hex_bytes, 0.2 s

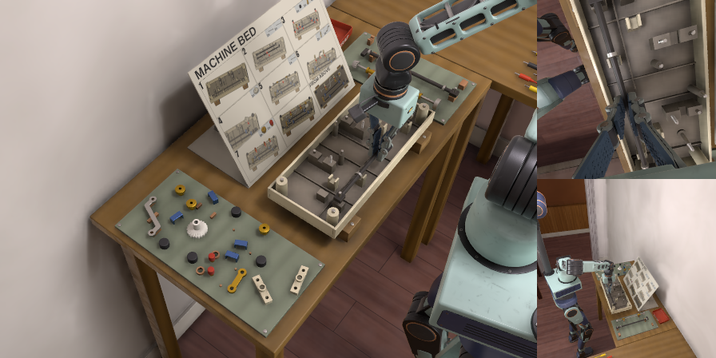R 223 1008 848, 1 100 1, -79 0 61, 8. Base. Camera 1093, -1 79 61, 100 1 0

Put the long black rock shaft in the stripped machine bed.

803801849800800800FFF800800800
